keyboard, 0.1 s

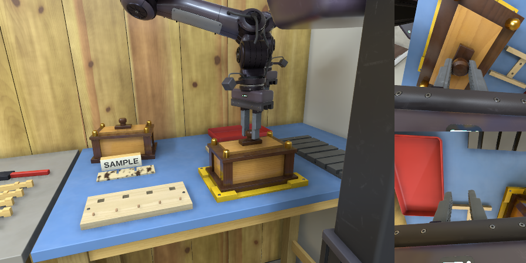R 241 182 940, 0 100 0, 39 0 -92, 27. L 139 210 655, 0 100 0, -56 0 83, 27. Base. Camera 351, -1 29 96, 100 4 0

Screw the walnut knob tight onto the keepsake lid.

L> f1 e13 x10
